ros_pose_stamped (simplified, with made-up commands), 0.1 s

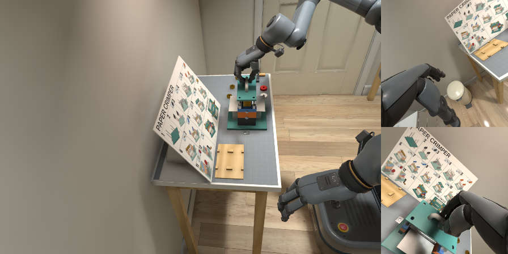R 600 -105 987, 0 -1 -100, 100 -3 0, 7, tips 17 35 123, 24 58 124, 6 58 125, -14 43 56. L 479 427 998, 0 0 -100, -100 -1 0, 96, tips 17 13 122, 29 -106 123, 6 -107 125, -18 -107 121. Base. Camera 643 778 1609, 17 -70 -69, -99 -10 -14
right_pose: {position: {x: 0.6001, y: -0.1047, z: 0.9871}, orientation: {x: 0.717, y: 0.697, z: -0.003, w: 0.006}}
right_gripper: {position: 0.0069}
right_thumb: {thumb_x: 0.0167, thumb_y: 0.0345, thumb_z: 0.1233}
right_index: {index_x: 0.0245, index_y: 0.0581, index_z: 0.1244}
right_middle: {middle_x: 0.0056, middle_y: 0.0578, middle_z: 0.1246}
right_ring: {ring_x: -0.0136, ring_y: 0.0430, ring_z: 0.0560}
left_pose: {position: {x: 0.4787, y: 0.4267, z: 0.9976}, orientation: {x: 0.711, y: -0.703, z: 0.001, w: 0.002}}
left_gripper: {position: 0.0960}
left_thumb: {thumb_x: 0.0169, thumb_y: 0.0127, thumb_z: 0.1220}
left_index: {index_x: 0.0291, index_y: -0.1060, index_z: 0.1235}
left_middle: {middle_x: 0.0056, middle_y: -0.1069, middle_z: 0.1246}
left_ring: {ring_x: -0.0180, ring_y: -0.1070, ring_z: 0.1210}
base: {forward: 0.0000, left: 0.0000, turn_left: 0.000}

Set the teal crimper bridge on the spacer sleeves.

right_pose: {position: {x: 0.5992, y: -0.1055, z: 0.9849}, orientation: {x: 0.717, y: 0.697, z: -0.003, w: 0.006}}
right_gripper: {position: 0.0000}
right_thumb: {thumb_x: 0.0189, thumb_y: 0.0491, thumb_z: 0.1186}
right_index: {index_x: 0.0235, index_y: 0.0504, index_z: 0.1216}
right_middle: {middle_x: 0.0056, middle_y: 0.0504, middle_z: 0.1213}
right_ring: {ring_x: -0.0134, ring_y: 0.0431, ring_z: 0.0561}
left_pose: {position: {x: 0.4784, y: 0.4265, z: 0.9979}, orientation: {x: 0.711, y: -0.703, z: 0.001, w: 0.002}}
base: {forward: -0.0001, left: 0.0000, turn_left: 0.000}
